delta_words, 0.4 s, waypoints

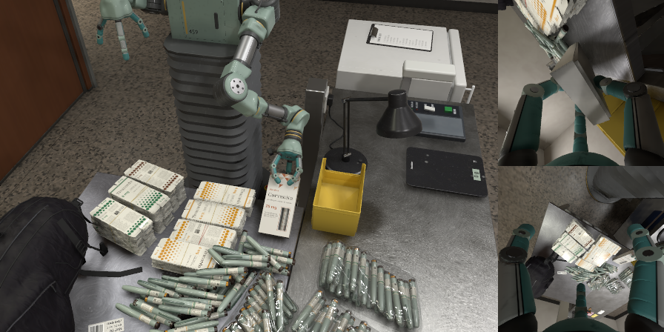R -406 666 1277, 0 100 0, 97 0 -26, 142, tips 0 -82 147, 71 41 147, -71 41 147. L 88 1100 1088, -22 50 -84, 13 87 48, 33, tips 0 30 146, 18 -12 144, -18 -12 144. Camera 1995, -2 68 73, 100 3 0

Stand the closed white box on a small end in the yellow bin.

R right 0 tipaway 0 L right 7 up 123 near 15 tipaway 24 tipright 6 close 15t500490497i495507497m504507497
